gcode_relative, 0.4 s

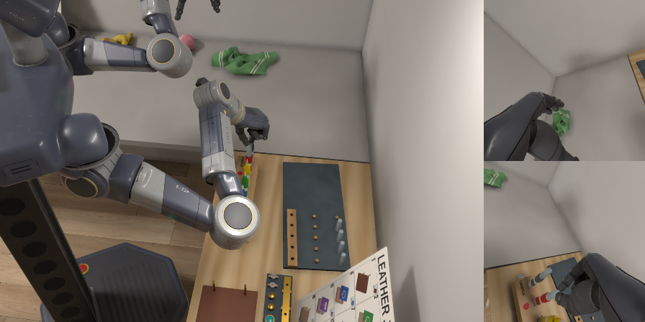R 485 -83 177, 0 0 -100, 99 16 0, 0, tips 15 38 124, 16 55 126, 7 43 74, -10 41 66, -21 39 60. L 478 263 381, 0 0 -100, -100 0 0, 96, tips 15 12 123, 21 -106 124, 4 -106 125, -13 -107 122, -28 -104 102. Base. Camera 97 -908 1041, 28 63 -72, 91 -40 0

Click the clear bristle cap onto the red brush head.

T1 G91 G1 X-0.5 Y-0.1 Z-9.2 A0.2 B0.0 C-0.1 S0.4
T1 M100 (thumb) 0.0 5.4 -1.7
T1 M100 (index) 0.3 -6.7 -1.8
T1 M100 (middle) 0.0 0.0 -1.1
T1 M100 (ring) 0.0 0.0 -1.1
T1 M100 (little) -0.1 0.0 -1.0
